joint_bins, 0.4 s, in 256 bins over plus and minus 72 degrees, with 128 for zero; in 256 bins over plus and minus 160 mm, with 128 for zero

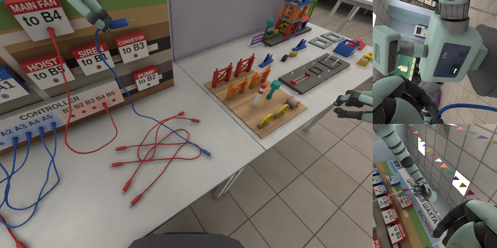R joints -13 75 28 116 -26 59 60, 412 -305 262, 54 68 -50, -4 61 79, 7, tips 15 26 90, 15 54 91, 5 36 62. L joints 121 59 -91 67 -58 137 4, 476 126 382, -10 -54 -84, 94 24 -26, 0, tips 14 -32 90, 16 -44 91, 5 -38 53. Torso joints 179. Base. Head 0 41. Camera 184 -1 507, 60 0 -80, 0 -100 0

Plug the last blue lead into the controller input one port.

128 128 128 128 128 128 128 21 128 128 128 128 128 128 128 128 128 138 140 131 126 159 86 192 1 128 128 128 128 128 128 128 128 128 128 128 128 128 128 128
